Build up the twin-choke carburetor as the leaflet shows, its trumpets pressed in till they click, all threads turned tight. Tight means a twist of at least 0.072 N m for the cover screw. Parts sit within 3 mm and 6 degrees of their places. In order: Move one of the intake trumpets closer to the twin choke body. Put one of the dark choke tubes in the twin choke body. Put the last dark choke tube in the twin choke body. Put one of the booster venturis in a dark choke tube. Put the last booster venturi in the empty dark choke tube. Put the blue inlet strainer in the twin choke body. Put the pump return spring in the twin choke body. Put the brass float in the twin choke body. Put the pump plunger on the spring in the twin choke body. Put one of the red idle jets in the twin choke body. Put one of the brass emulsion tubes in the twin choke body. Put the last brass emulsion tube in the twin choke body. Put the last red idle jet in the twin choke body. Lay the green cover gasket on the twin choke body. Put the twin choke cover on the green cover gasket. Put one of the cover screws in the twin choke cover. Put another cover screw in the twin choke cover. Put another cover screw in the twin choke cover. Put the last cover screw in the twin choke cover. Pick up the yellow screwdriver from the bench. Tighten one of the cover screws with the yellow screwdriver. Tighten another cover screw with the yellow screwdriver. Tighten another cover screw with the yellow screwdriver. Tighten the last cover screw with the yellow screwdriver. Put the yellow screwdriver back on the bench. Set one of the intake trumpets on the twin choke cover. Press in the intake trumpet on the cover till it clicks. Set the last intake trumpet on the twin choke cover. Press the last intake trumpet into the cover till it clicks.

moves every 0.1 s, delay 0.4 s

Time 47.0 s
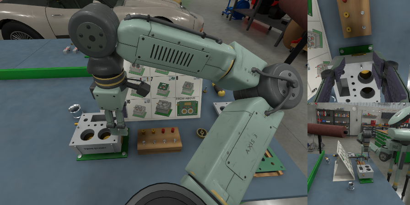C545 R482579311499600500495500400053e568547303 E513545

R552515509e522505445
R552516508e517504446
R552516508e511502449
R552516508e509505455
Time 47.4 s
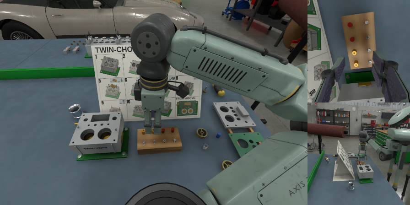C545 R505584315499600500495500400053e584549278 E513545

R550515508e504501461
R545515508e503503469
R538514506e503510480
R528513505e503513489
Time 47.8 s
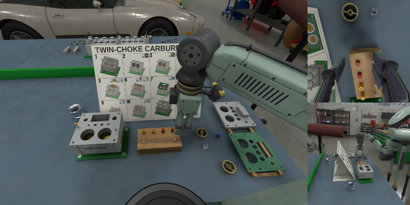C545 R525590318499600500495500400053e589550261 E513545

R517512504e502509494
R508509502
hold
R500501500
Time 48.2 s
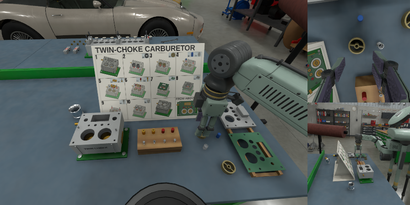C545 R544597321499600500495500400053e592555247 E513545

hold
hold
R500504501
R501509501
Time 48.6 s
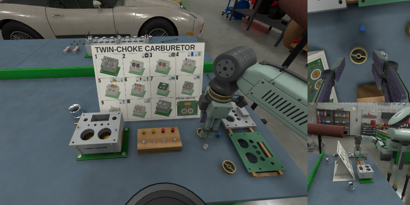C545 R546599322500600500495500400053e592556246 E513545

R501514500
R501515500
R500513500
R500509500
hold
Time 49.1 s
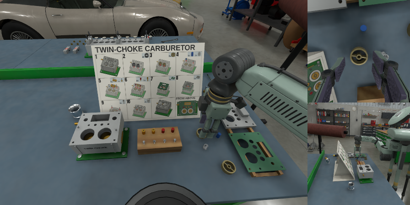C545 R546601322500600500495500400053e592557246 E513545

R500501500
R500500500500500500483
hold
hold
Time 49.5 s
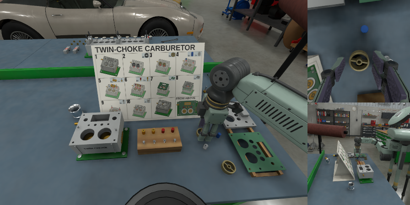C545 R547607322500600500495500400053e593561246 E513545

hold
hold
R500500500500500500494
hold
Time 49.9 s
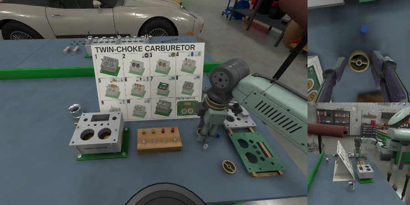C545 R547607322500600500495500400042e593561246 E513545

hold
hold
hold
R500492500
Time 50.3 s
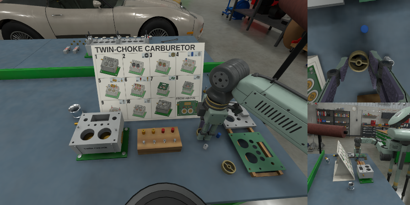C545 R547607322500600500495500400039e593561246 E513545

R500484500500502500500e497487500
R496476499500506500500
R491471498500510500500
R477473497500513500500
R462477495500516500500e490469512
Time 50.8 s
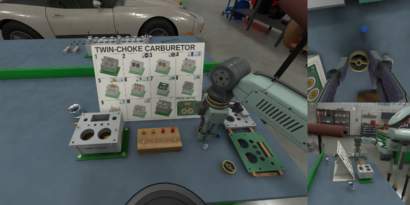C545 R546604322500600500494500400038e593559246 E513545

R452481493500518500500e487464515
R448483491500519501500e488473523
R447484491499519501500e490482531
R445484492499519501500e490489541
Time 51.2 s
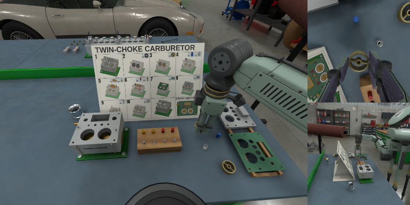C545 R539594321500600500479500402038e591552247 E513545

R446484492500519501500e488495548
R445485492500520501500e485496553
R446485491500520501500e479496556
R446486492500519501500e473494555
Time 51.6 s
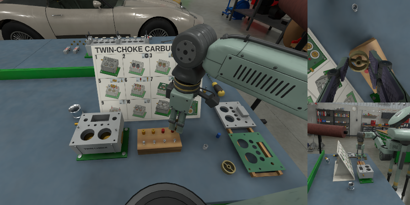C545 R518586317501600500453500412038e586539257 E513545

R445488492500519501500e466493555
R445491492500519501500e461493553
R444494492500520501500e456495551
R444497491500520501500e451497549
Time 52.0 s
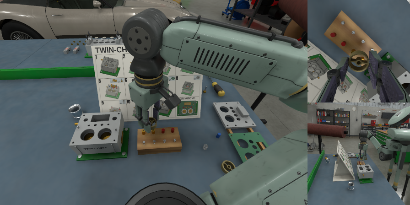C545 R491579313500600501427501432038e575535284 E513545

R447499492500518501500e450503546
R453501493500516501500e452508541
R461506495500514501500e459510533
R471510496500511501500e470509522
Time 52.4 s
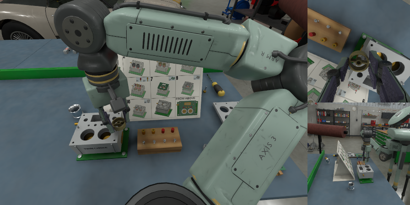C545 R471576309500600500412501452038e562533300 E513545

R483511497500507501500e481511515
R493510499500503500500e491512511
R498507500
hold
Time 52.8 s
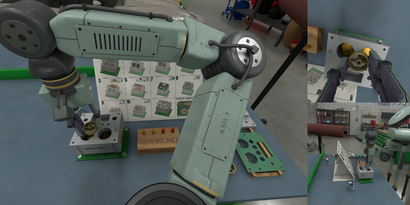C545 R451578306500600500403500475038e538535319 E513545

hold
hold
R500501500
R500502499
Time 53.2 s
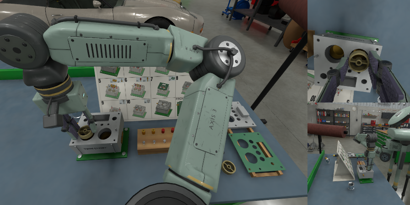C545 R449581306500600500403500477038e536538322 E513545

R500504499
R500505500
R500506500
R500505500
R500503500
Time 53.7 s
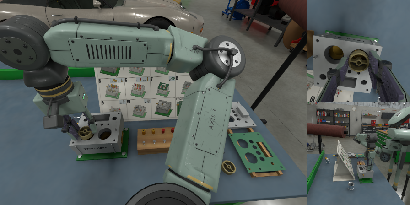C545 R449582305500600500403500477038e536539322 E513545

hold
hold
hold
R500500500500500500513
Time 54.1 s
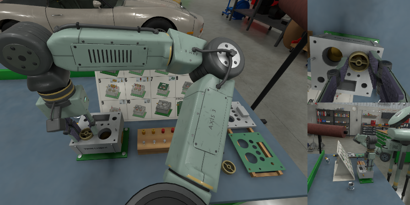C545 R449584305500600500403500477038e536539323 E513545

hold
hold
hold
hold
hold
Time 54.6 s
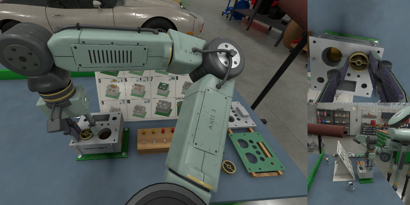C545 R449584305500600500403500477042e536539323 E513545

R501496500
R503488500
R512483499500498500500
R525485496500495500500
R538491494500493500500
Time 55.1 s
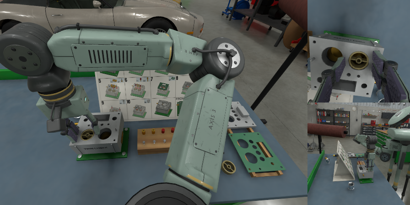C545 R449584305500600500403500477052e536539323 E513545

R548497493500491500500
R554501493500490500500e551521476
R557504493499490500500e559511458
R556506492499490499500e558504446
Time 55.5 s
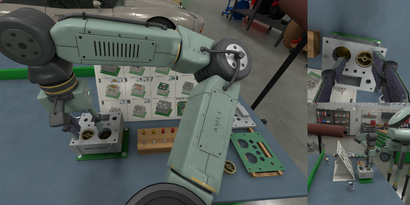C545 R456578304500600500404500473052e544542320 E513545

R556508491500490499500e555505437
R556510492500490499500e550509432
R555512492499490499500e544513428
R554513492499490499500e535516426
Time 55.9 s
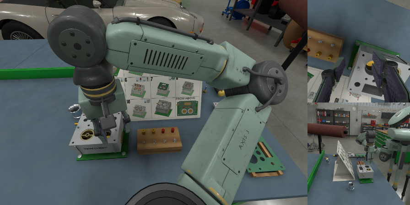C545 R476578302499600500408499461052e561547310 E513545

R554513492500490499500e527518424
R553513492500490499500e520518422
R554514492500490499500e511517422
R554513493500491499500e503516426
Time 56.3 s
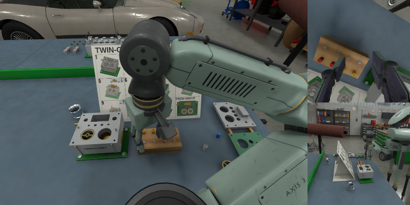C545 R503583298499600500416499446052e587554274 E513545

R554513492500491499500e495512429
R553513492500490499500e490508432
R552513493500490499500e485501440
R548513494500491499500e483496449
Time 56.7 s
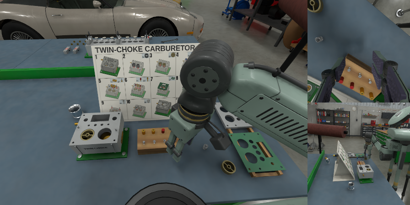C545 R526589295499600500424499435052e593563241 E513545

R540512495500493499500e483490460
R530511496500495499500e485488470
R520511497500496499500e487486479
R512508499e491488487
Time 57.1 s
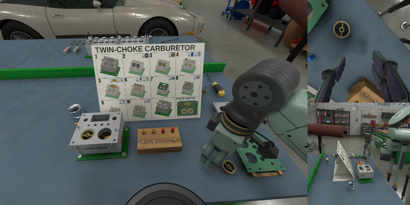C545 R548594292499600500434499425052e588565215 E513545

R504503500
R501501500
hold
hold
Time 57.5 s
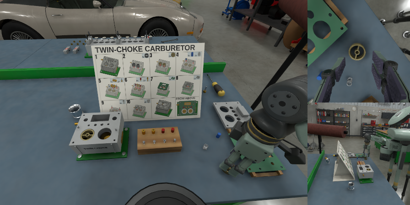C545 R559599290499600499440499420052e583560206 E513545

R500504500e498497497
R501509499e495494493
R501513499e494492492
R500515500e497497495
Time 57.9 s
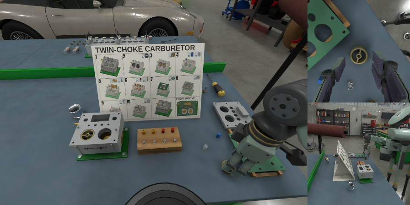C545 R560599290500600500440500420052e582559206 E513545

R500513500e499502497
R500510500e500504498
hold
hold
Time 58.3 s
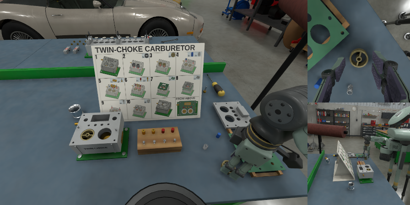C545 R560605290500600500440499420052e581557204 E513545

hold
R500500500500500500484
hold
hold
